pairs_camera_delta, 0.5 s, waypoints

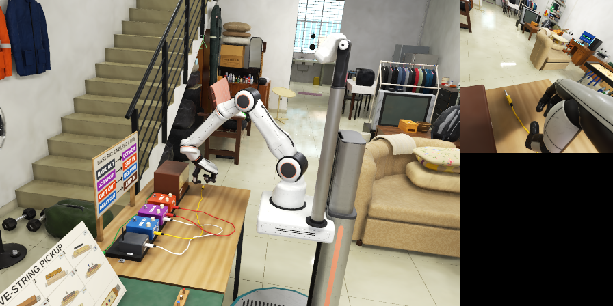R -149 174 2012, -18 88 44, 86 -8 51, 13, tips 24 42 154, 24 92 157, 9 62 105, -14 57 94, -30 55 84. Base. Camera 910, 6 -94 -33

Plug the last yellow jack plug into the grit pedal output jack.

position x=+8 y=+13 z=+93 rotation rx=+2.2 ry=+5.5 rz=+1.3 grip=+1 thumb thumb_x=+0 thumb_y=+0 thumb_z=+0 index index_x=+0 index_y=+0 index_z=+0 middle middle_x=+0 middle_y=+0 middle_z=+0 ring ring_x=+0 ring_y=+1 ring_z=-1 little little_x=+0 little_y=+0 little_z=+0 | base forward=+0 left=+0 turn_left=+0.0
